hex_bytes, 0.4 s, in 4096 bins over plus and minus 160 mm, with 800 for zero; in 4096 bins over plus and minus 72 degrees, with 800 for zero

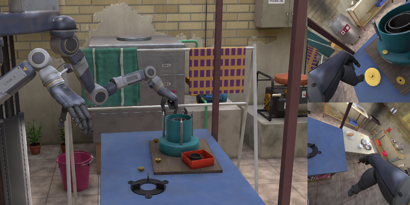R -254 403 1226, 0 100 0, 88 0 -48, 96, tips 15 -12 123, 21 106 124, 4 106 125, -13 107 122, -28 104 102. L 80 593 2016, 0 100 0, -100 0 7, 14, tips 15 -26 124, 15 -68 125, 6 -43 74, -10 -41 66, -21 -39 60. Base. Camera 735, 0 26 97, 100 1 0

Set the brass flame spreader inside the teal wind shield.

8008008008008008000008008008008008008008008008008008008008008008007CD811BAE8007FE7E3D9F7FF80F8078007FB80B800800800800800800800800800800800800
